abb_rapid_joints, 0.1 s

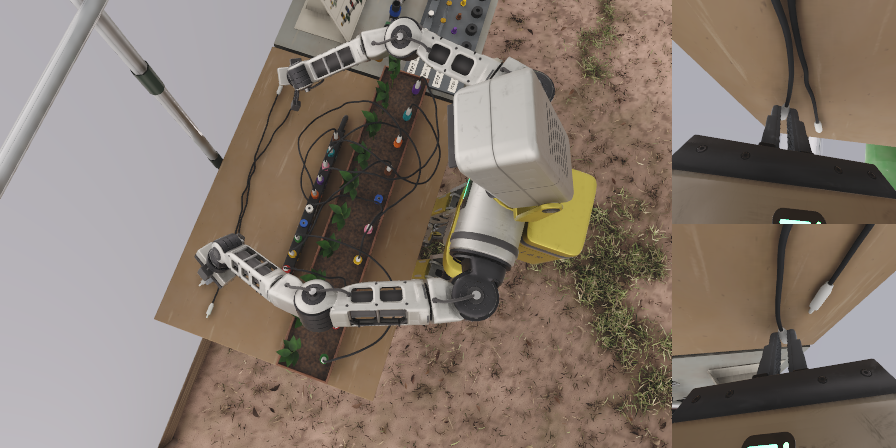R joints 86 18 -126 48 -107 59 -72, 648 -302 34, 36 -45 -82, 86 50 10, 11. L joints 83 26 -120 45 -109 54 -82, 654 375 36, 37 43 -82, -85 51 -12, 11. Torso joints 471. Base. Camera 289 319 1135, 7 -19 -98, -94 -33 0
T_ROB_R: MoveAbsJ [85.6,18.2,-125.6,48.1,-107.4,58.7,-71.6], vmax, fine, tool0;
T_ROB_R: g_MoveTo 10.6;
T_ROB_L: MoveAbsJ [83.3,25.9,-119.8,44.7,-109.1,54.1,-81.8], vmax, fine, tool0;
T_ROB_L: g_MoveTo 10.7;
Set_torso [470.9];
Set_base [0.0,0.0,0.0];

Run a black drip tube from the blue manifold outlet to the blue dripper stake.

T_ROB_R: MoveAbsJ [91.0,21.8,-123.4,55.1,-104.2,63.8,-70.1], vmax, fine, tool0;
T_ROB_R: g_MoveTo 0.4;
T_ROB_L: MoveAbsJ [88.5,30.0,-117.0,51.1,-104.6,59.3,-84.7], vmax, fine, tool0;
T_ROB_L: g_MoveTo 0.0;
Set_base [-0.2,0.1,0.0];
